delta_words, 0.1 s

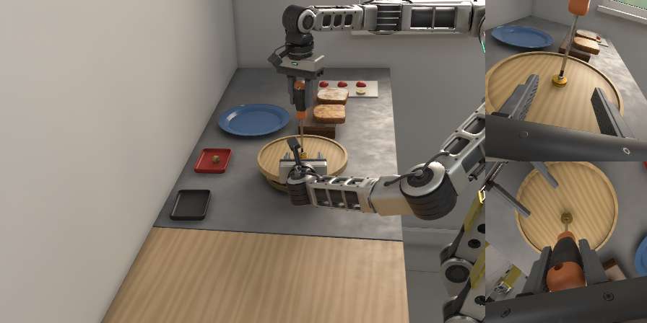R 103 606 1330, 0 100 -1, -81 1 58, 33. L 101 728 1254, 10 18 98, 99 0 -11, 69. Base. Camera 1686, -4 50 86, 100 7 0

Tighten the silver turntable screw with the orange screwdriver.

R down 1 cw 1 close 33 L right 0 tipaway 0 B500500500
